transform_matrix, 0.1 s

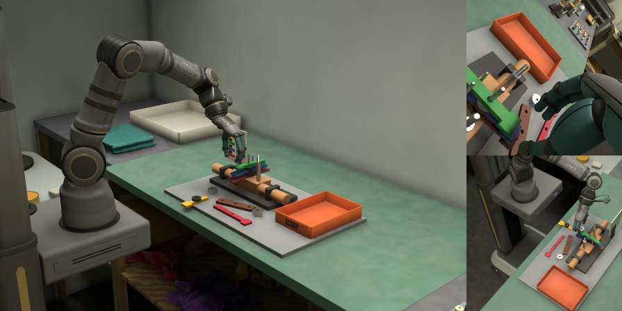R 458 -73 136, -1 0 -100, 0 -100 0, 36, tips 13 15 104, 20 63 105, 6 63 106. Base. Camera -522 -1301 711, 59 73 -34, 78 -63 -1
matrix: 1.000 0.003 -0.006 0.458 0.003 -1.000 0.001 -0.073 -0.006 -0.001 -1.000 0.136; gripper: 0.036; thumb: 0.013 0.015 0.104; index: 0.020 0.063 0.105; middle: 0.006 0.063 0.106
base: 0.000 0.000 0.000

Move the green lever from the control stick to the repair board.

matrix: 1.000 0.005 -0.003 0.474 0.005 -1.000 -0.001 -0.079 -0.003 0.001 -1.000 0.150
